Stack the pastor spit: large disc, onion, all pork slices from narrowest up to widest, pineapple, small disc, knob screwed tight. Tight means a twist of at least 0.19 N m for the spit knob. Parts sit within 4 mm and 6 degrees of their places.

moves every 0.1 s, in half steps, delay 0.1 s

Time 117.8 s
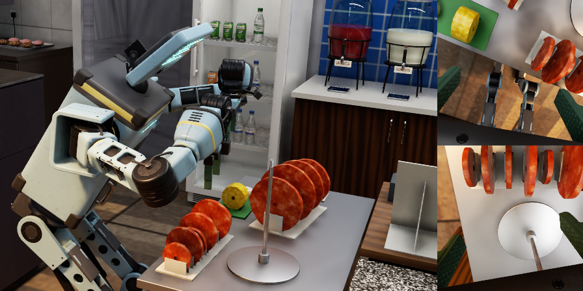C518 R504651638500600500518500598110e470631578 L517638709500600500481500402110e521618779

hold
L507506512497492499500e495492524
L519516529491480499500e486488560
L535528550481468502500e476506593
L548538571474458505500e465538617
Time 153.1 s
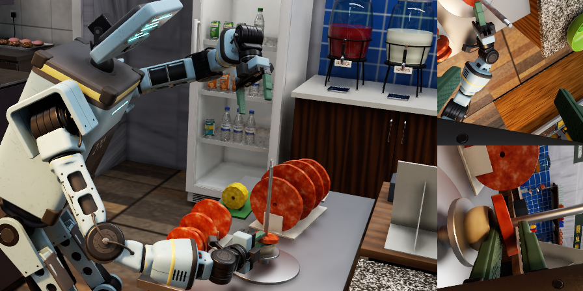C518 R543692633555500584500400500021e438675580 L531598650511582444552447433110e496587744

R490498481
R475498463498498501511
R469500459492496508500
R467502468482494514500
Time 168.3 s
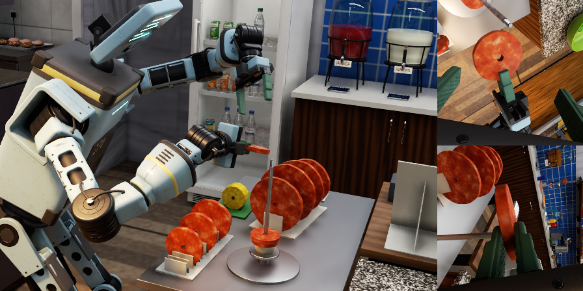C518 R530623631558523578513403519012e440641550 L531598650511582444552447433110e496587744

R566534511529512477500
R535524507516506487500
R510510504
hold
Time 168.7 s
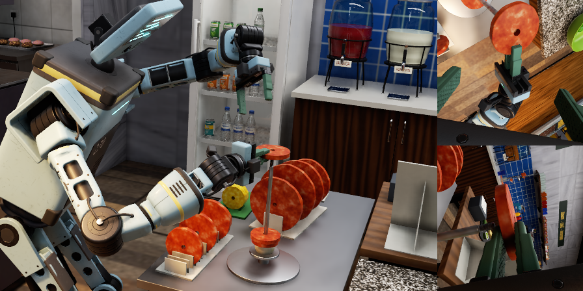C518 R541627633565499576499400500012e441656560 L531598650511582444552447433110e496587744

hold
hold
hold
R500516500
R500532500
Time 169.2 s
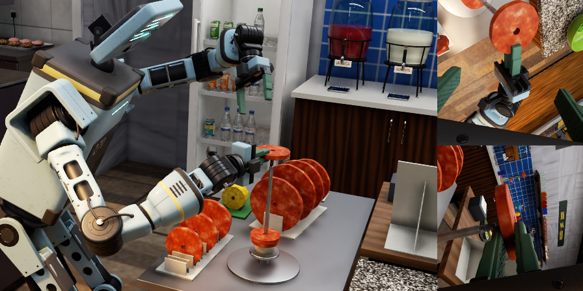C518 R541628633565500576500400500012e441656560 L531598650511582444552447433110e496587744

R500542500
R500544500500502500500
R500562500
R500578500
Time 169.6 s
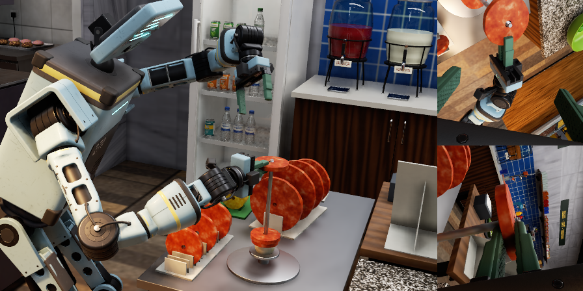C518 R541638633565500576500400500012e439661562 L531598650511582444552447433110e496587744

R502592499
R502602499
R500604500e476542541
R500604500
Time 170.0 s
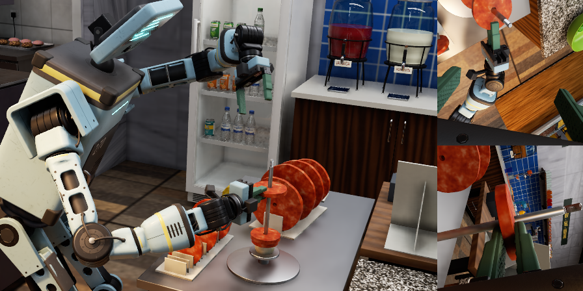C518 R541659633565500576500400500012e433671570 L531598650511582444552447433110e496587744

R502602499
R501598502
R501578502
R500554500498500501515
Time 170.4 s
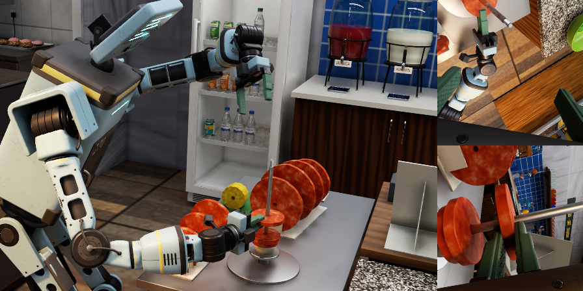C518 R541680633565499576500400499012e430679580 L531598650511582444552447433110e496587744

R500528500498500501508
R500510500
hold
hold
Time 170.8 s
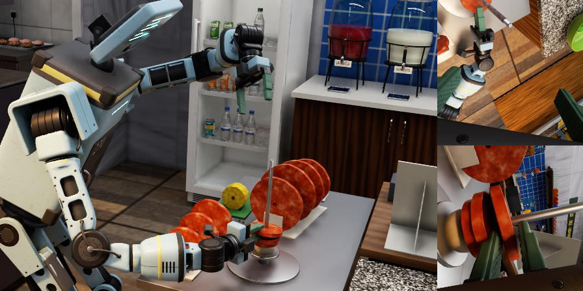C518 R541686633565500576500400500020e429681584 L531598650511582444552447433110e496587744

hold
hold
hold
R502498499
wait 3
R483500481
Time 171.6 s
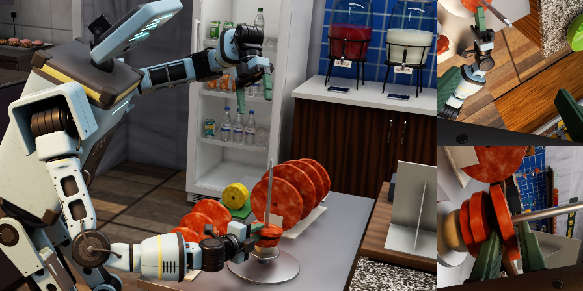C518 R541686632565500576500400500020e429680584 L531598650511582444552447433110e496587744

R467500464498500501512
R463496464492498506500
R463488479483492512500
R460468513470482517500
